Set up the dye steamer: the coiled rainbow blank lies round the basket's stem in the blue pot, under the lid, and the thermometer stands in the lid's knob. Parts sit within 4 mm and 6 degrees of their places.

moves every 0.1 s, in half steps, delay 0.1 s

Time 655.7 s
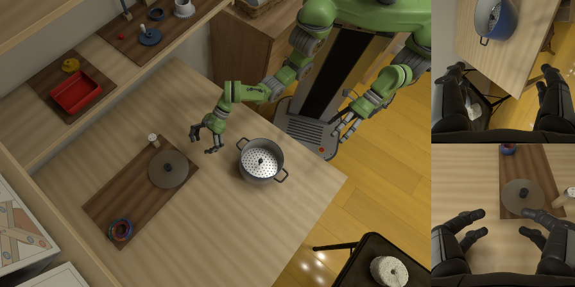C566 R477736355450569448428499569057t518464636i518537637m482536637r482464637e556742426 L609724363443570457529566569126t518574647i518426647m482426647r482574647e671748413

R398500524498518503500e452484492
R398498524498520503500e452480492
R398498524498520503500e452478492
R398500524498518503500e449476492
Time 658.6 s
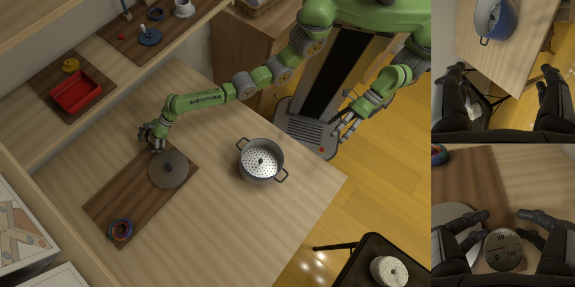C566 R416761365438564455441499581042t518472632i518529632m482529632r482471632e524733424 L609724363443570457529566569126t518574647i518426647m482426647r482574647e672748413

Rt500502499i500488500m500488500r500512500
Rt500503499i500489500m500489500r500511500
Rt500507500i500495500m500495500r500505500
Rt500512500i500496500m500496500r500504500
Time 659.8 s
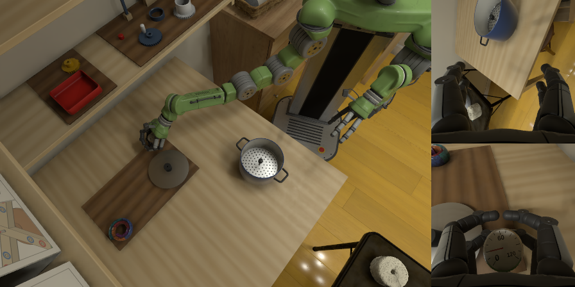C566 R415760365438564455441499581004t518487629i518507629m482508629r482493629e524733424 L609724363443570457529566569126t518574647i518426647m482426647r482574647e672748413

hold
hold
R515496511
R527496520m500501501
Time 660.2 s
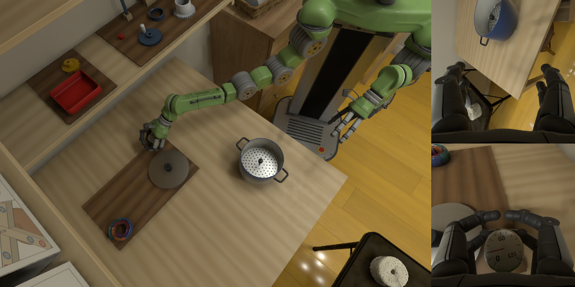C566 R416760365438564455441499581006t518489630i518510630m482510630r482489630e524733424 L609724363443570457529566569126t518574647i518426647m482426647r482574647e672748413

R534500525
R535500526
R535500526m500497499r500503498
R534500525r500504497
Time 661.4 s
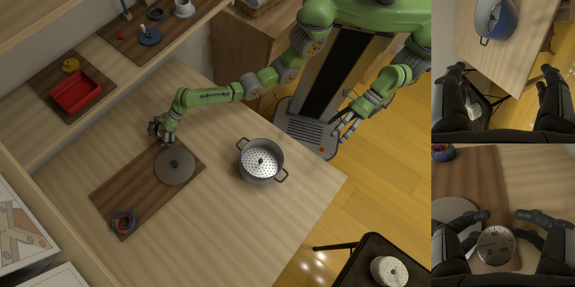C566 R425760372438564455441500581042t518471632i518529632m482530632r482470629e533741429 L609724363443570457529566569126t518574647i518426647m482426647r482574647e672748413

Rt500494506i500506505r500498507
R503494500t500497503r500505504
R502476501t500497501
R502456501t500500499
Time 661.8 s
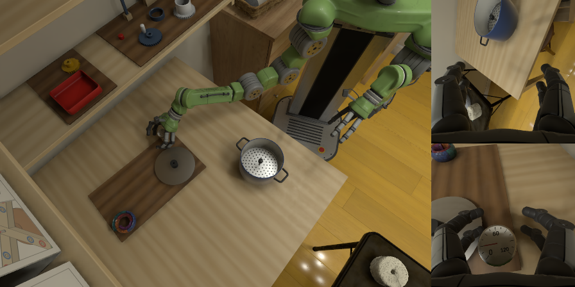C566 R425760372438564455441500581064t518460642i518540641m482540641r482457641e533741429 L609724363443570457529566569126t518574647i518426647m482426647r482574647e672748413

R502436501t500501499
R502424501r500501500
R502428501
R502442501
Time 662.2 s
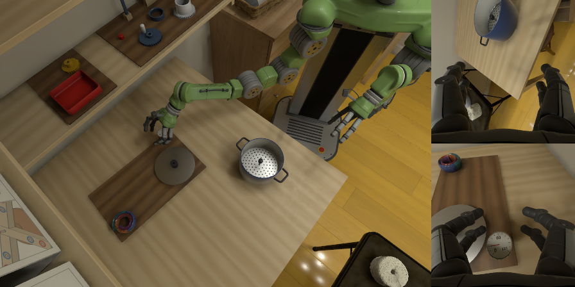C566 R425748372438564455441499581064t518460641i518540641m482540641r482459642e531736428 L609724363443570457529566569126t518574647i518426647m482426647r482574647e672748413

R502460501
R502474501
hold
hold
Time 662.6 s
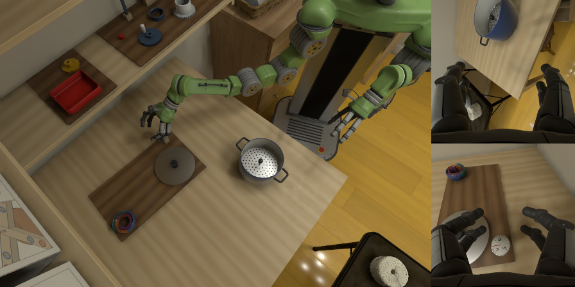C566 R425739372438564455441500581064t518460641i518540641m482540641r482460641e529731428 L609724363443570457529566569126t518574647i518426647m482426647r482574647e671748413

hold
R484498508498504503500t500494505i500506505m500506505r500495505
R464498518495510506500t500488505i500511505m500511505r500489505
R443498527496514509500t500486504i500515504m500516504r500484504
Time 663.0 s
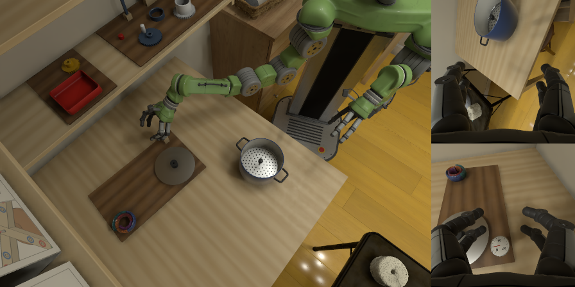C566 R424739373437563455442500581066t518459642i518541642m482541642r482459642e528731428 L609724363443570457529566569126t518574647i518426647m482426647r482574647e671748413

R427500536493518512500t500485502i500515502m500515502r500484502
R416500540492522514500m500511500r500489500
R412502542492524514500t500493500
R415498542493522517500
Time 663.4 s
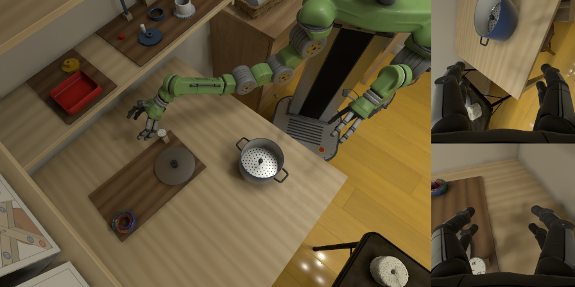C566 R411739379429557460451499587098t518443647i518557647m482557647r482442647e523728429 L609724363443570457529566569126t518574647i518426647m482426647r482574647e671748413

R419498540493522517500t500499500m500501500
R432498535493518512500
R449498525496514509500
R468498516497510508500
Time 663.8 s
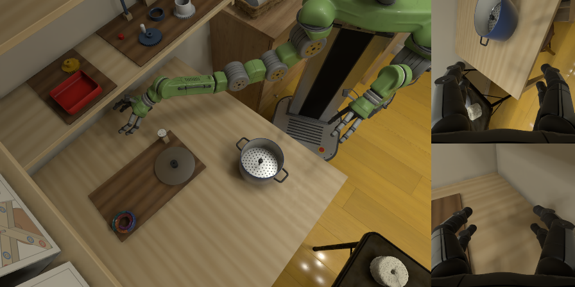C566 R390740388417547470466500594106t518439647i518560647m482561646r482439646e515722430 L609724363443570457529566569126t518574647i518426647m482426647r482574647e672748413

R483498510
hold
hold
hold
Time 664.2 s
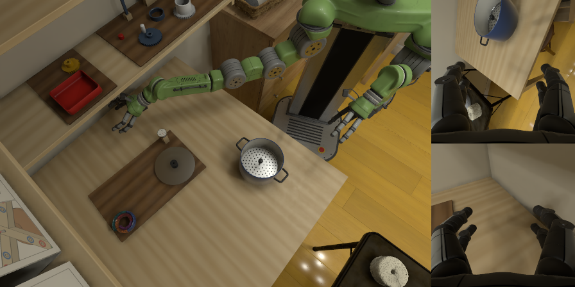C566 R385740390415544473470500595106t518439647i518560647m482561647r482439646e512719430 L609724363443570457529566569126t518574647i518426647m482426647r482574647e672748413

B500500501
B503497510
B509493527
R501498498 B516488545
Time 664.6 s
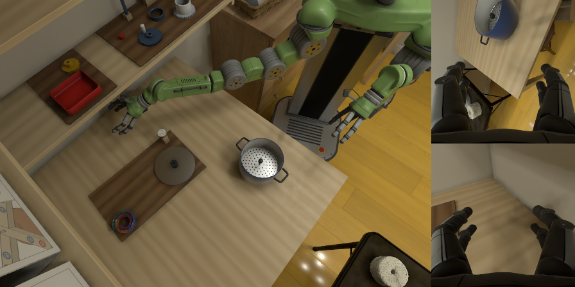C566 R386739385415544471468501595106t518439647i518560647m482561647r482439646e512719428 L611724362444570456528566570126t518574647i518426647m482426647r482574647e672748413

B520485557
B521484560
B519486554
B515489543
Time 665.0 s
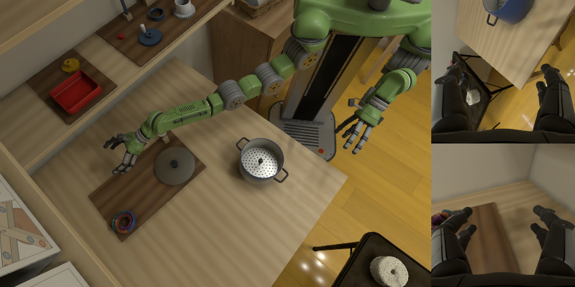C566 R392741337421544458453500588106t518439647i518560647m482561647r482439646e510719403 L617724351452570448516566574126t518574647i518426647m482426647r482574647e670748413

B509494526
B504497513
R502492507499500502500 B504495516
B508489533
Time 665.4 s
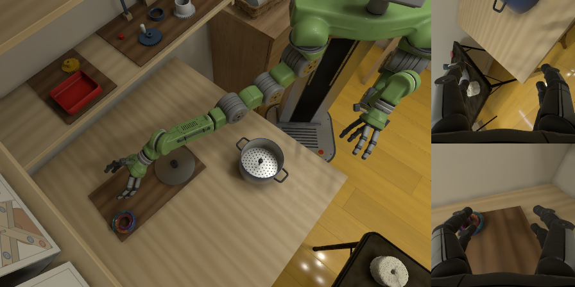C566 R398739317424544452447500585106t518439647i518560647m482561647r482439646e511719388 L622724348456570444510566574126t518574647i518426647m482426647r482574647e669748412

B514483550
B517479558
B517479558
B514482550
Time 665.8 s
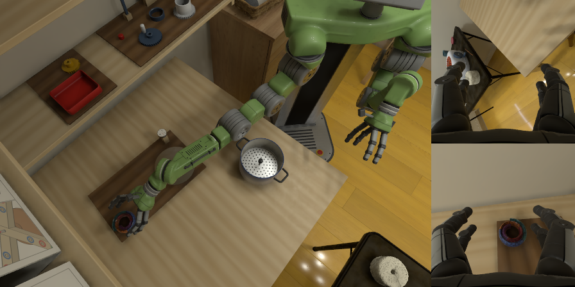C566 R410739284431544443436500577106t518439647i518560647m482561647r482439646e513719368 L628724343463570439501566575126t518574647i518426647m482426647r482574647e667748413

B509488535
B504495516
hold
hold
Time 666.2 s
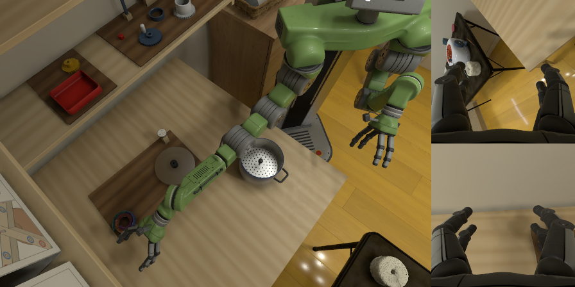C566 R423740256437544436429500570106t518439647i518560647m482561647r482439646e517720352 L633724339470570435493566575126t518574647i518426647m482426647r482574647e664748413

hold
hold
hold
hold
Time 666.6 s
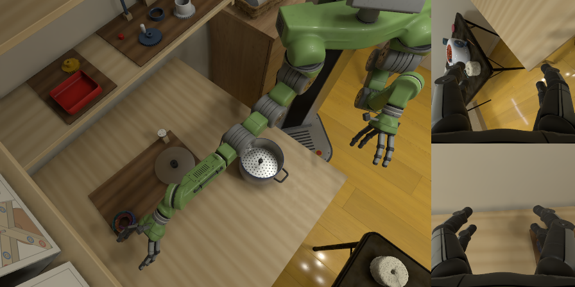C566 R423740257437544436428500570106t518439647i518560647m482561647r482439646e517719352 L633724340470570435493566575126t518574647i518426647m482426647r482574647e665748413

hold
R489496519500502500500
R473496537500506500500
R455498554500510500500
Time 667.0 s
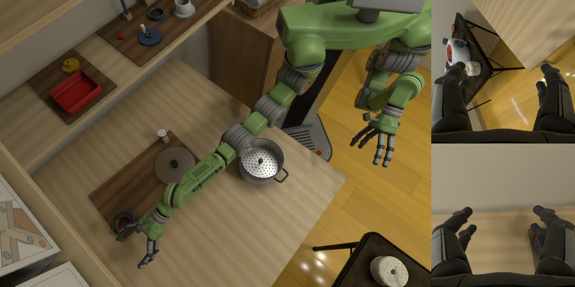C566 R421740259436544436429500571106t518439647i518560647m482561647r482439646e516719353 L634724340470570435493566575126t518574647i518426647m482426647r482574647e665748413

R444498566500512500500
R437498575500514500500
R440496575500514500500
R449496562500512500500
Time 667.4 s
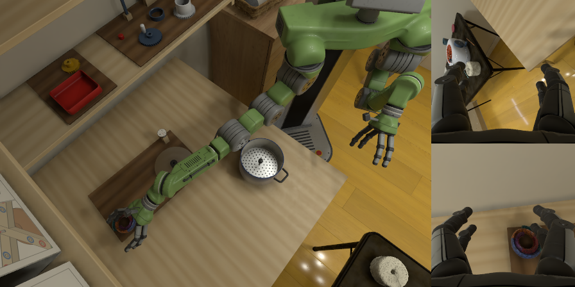C566 R409740274431544443436500577106t518439647i518560647m482561647r482439646e512720358 L633724340470570435493566575126t518574647i518426647m482426647r482574647e664748413

R462498549500510500500
R476498532
R489498519
R495496511500502500500
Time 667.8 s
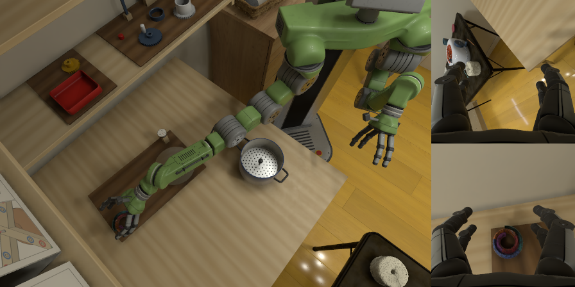C566 R401740282428544446440500580106t518439647i518560647m482561647r482439646e509719361 L633724340470570435493566575126t518574647i518426647m482426647r482574647e664748413

hold
hold
hold
R502520501499500502500
R500544503
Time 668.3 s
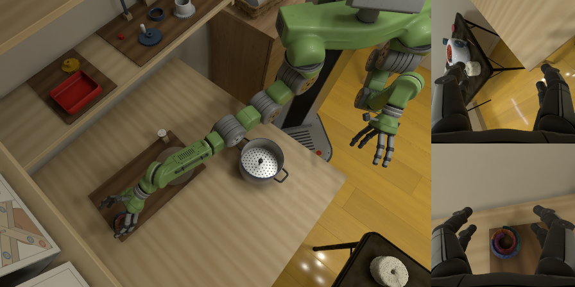C566 R400740283428544447441500581106t518439647i518560647m482561647r482439646e508718362 L633724340470570435493566575126t518574647i518426647m482426647r482574647e664748413

R498566506499502504500
R495570506
R499570504
R500552503499500502500t500503500i500498500m500497500r500503500
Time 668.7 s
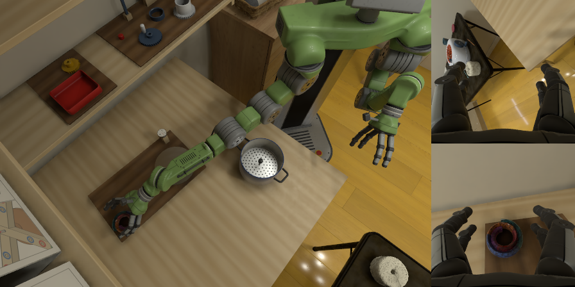C566 R400753284426543447442499581106t518439647i518560647m482561647r482439646e509723362 L633724340470570435493566575126t518574647i518426647m482426647r482574647e664748413

R502536504t500509500i500492500m500492500r500509500
R502520504t500512500i500489500m500488500r500513500
R502510504t500510500i500489500m500488500r500513500
Rt500506500i500490500m500489500r500500501
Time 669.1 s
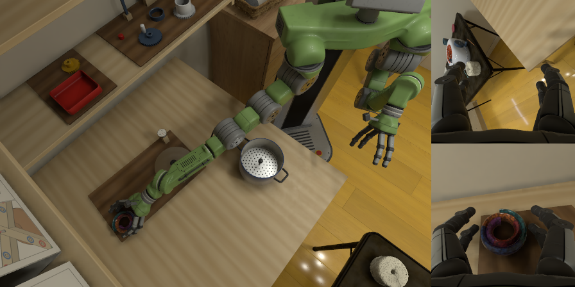C566 R399762284426542447442499581092t518446647i518554647m482555647r482446646e508724362 L633724340470570435493566575126t518574647i518426647m482426647r482574647e664748413

Rt500504500i500495500m500500501r500498500
R503498502t500504500i500496500m500501500
Rt500495500m500496500r500505500
Rt500497500i500492500m500489500r500511501
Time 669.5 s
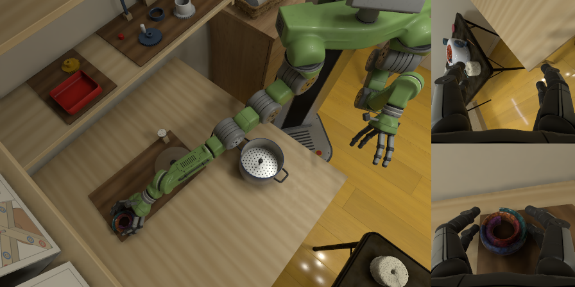C566 R399762284426542447442499581076t518453647i518546647m482552647r482445646e508724362 L633724340470570435493566575126t518574647i518426647m482426647r482574647e664748413

Rt500501500i500489499m500485500r500515501
Ri500490499
Rm500486500r500514500
R506494505502500494500
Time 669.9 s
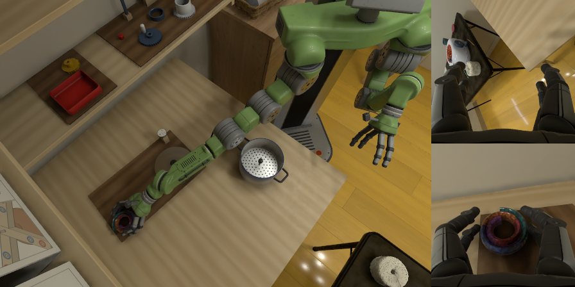C566 R399762284426542447442499581070t518452647i518538646m482551647r482447647e508724362 L633724340470570435493566575126t518574647i518426647m482426647r482574647e664748413

R511492508505500489500
R515492513511500485500
R517492515513500482500
R519492514514500481500
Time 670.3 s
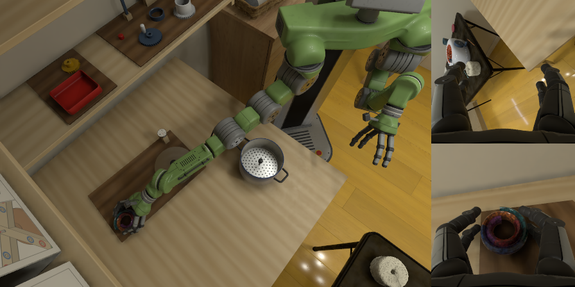C566 R401762285429547449442500581064t518454647i518534646m482551647r482448647e508723362 L633724340470570435493566575126t518574647i518426647m482426647r482574647e664748413

R519494514514500481500
R521496515514500481500
R523494517514500481500e494472498
R523496517511500481500e494482498
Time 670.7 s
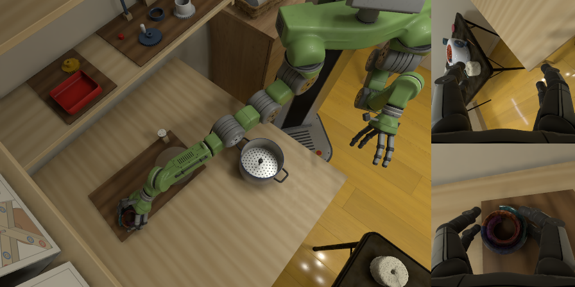C566 R405762288437564455442500581064t518454647i518534646m482551647r482448647e507717361 L633724340470570435493566575126t518574647i518426647m482426647r482574647e664748413

R521498515510500483500e496484499
R517496515508500489500e496484499
R512496511506500492500e498486499
R508496506t500496501i500506502m500492501r500508501e498490499
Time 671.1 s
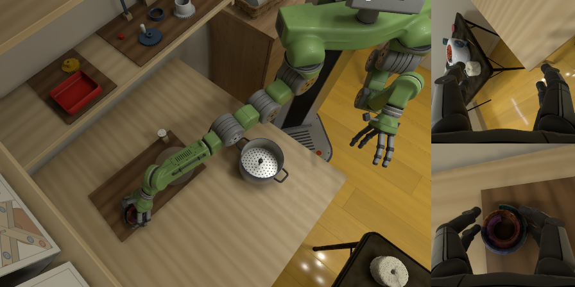C566 R409763291445574460442500581064t518454647i518534646m482551647r482448647e506714361 L633724340470570435493566575126t518574647i518426647m482426647r482574647e664748413

Rt500490501i500518502m500502501r500498501e500496500
Rt500486500i500525501m500509500r500492500
Rt500489499i500521499m500510500r500491500
Rm500509499r500493499
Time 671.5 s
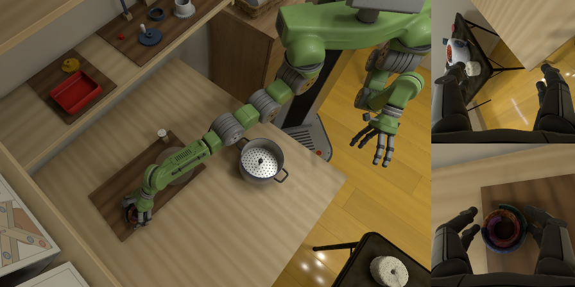C566 R410763291447575461442500581087t518445648i518549648m482553647r482445647e506713361 L633724340470570435493566575126t518574647i518426647m482426647r482574647e664748413

Rm500504499
Rr500499500
hold
hold
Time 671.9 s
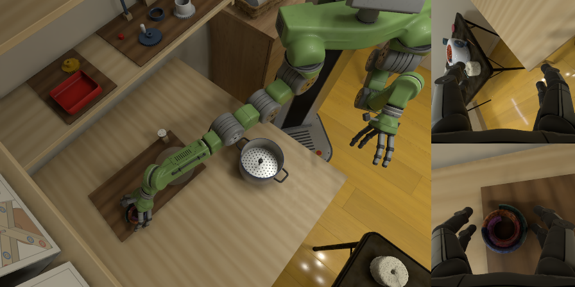C566 R410763291447575461442500581105t518439647i518560647m482561646r482439647e506713361 L633724340470570435493566575126t518574647i518426647m482426647r482574647e664748413

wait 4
R503498502t500506500i500494500m500494500r500505500
Rt500512500i500489500m500488500r500510500
R503498502501498498500t500512500i500488500m500487500r500511500
Ri500488500m500488500r500511500
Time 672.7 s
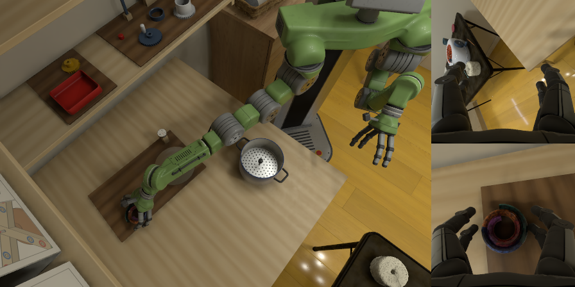C566 R410763291447575461442500581090t518447647i518554647m482554646r482445647e506713361 L633724340470570435493566575126t518574647i518426647m482426647r482574647e664748413

R503498502500500500500t500504500i500495500m500499500r500503500
Rt500503500i500495500r500499500
Rt500499500i500499500m500497500r500501500
Rt500496500i500493500m500491501r500507500
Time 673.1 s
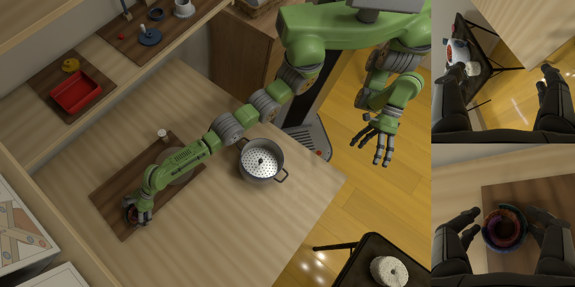C566 R410763291447576462441500581077t518453647i518546647m482552646r482447647e506712360 L633724340470570435493566575126t518574647i518426647m482426647r482574647e664748413

Rt500500501i500489499m500485500r500513500
Rt500502500i500488499m500484500r500514500
hold
Rt500502500i500496500
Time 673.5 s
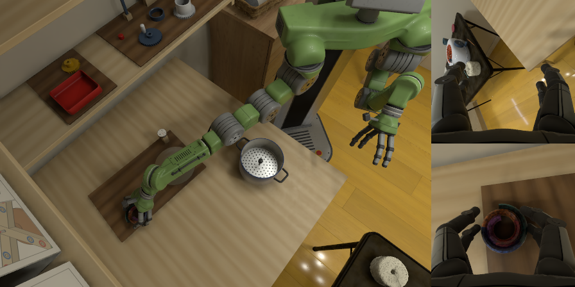C566 R410763291447576462441500581068t518452647i518537646m482550646r482448646e506712360 L633724340470570435493566575126t518574647i518426647m482426647r482574647e664748413

hold
hold
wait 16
R500474503
R503450502
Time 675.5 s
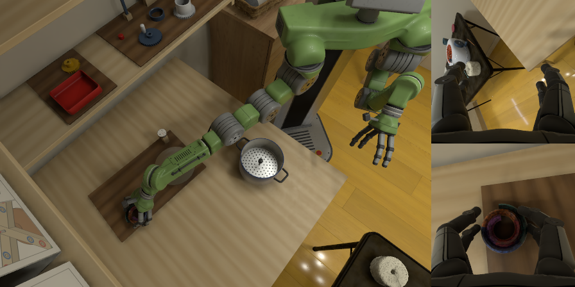C566 R410763291447576462441500581063t518454647i518533646m482550646r482447646e506712360 L633724340470570435493566575126t518574647i518426647m482426647r482574647e664748413

R503420502
R509404502e503464500
R520392500500498500500e507468500
R538398498500494500500e514478498
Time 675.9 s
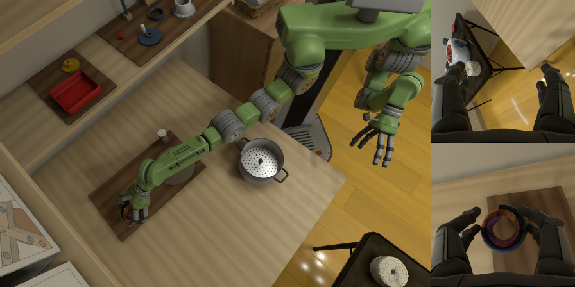C566 R411746291447576461441500581063t518454647i518533646m482550646r482447646e506707360 L633724340470570435493566575126t518574647i518426647m482426647r482574647e664748413

R560410497500492500500e526492502
R579426494500490500500e538506503
R596446491500488500500e546516504
R603460489500486500500e552520506
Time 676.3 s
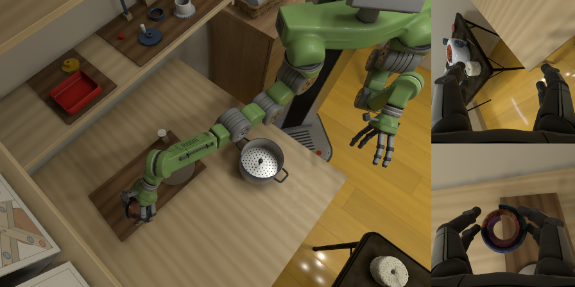C566 R425728289449575458436500577063t518454647i518533646m482550646r482447646e512706361 L633724340470570435493566575126t518574647i518426647m482426647r482574647e665748413

R605470488501486498500e552522506
R607472489501486498500e551520505
R608474488501484498500e549518504 Le498498499
R608472488501484498500
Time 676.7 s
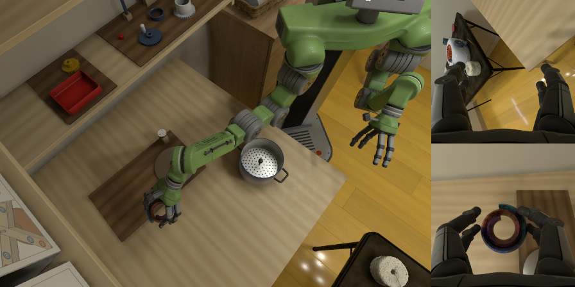C566 R445722287453575454430500571063t518454647i518533646m482550646r482447646e524711363 L633724340470570435493566575126t518574647i518426647m482426647r482574647e664748413

R608472488501486498500
R608472488501486498500
R607472489501484498500
R601474490501486498500
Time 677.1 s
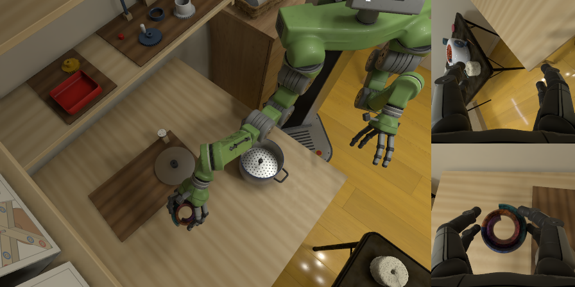C566 R470716283459575448422499562063t518454647i518533646m482550646r482447646e535714364 L633724340470570435493566575126t518574647i518426647m482426647r482574647e664748413

R586478491501488498500
R565484493501490498500
R542490496
R526494499500496497500
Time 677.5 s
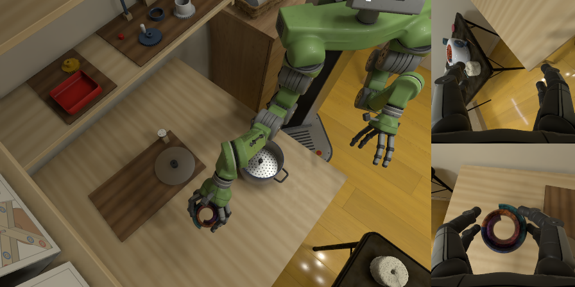C566 R487712281463575446417499556063t518454647i518533646m482550646r482447646e543713365 L633724340470570435493566575126t518574647i518426647m482426647r482574647e664748413

R513494499
hold
hold
hold
hold
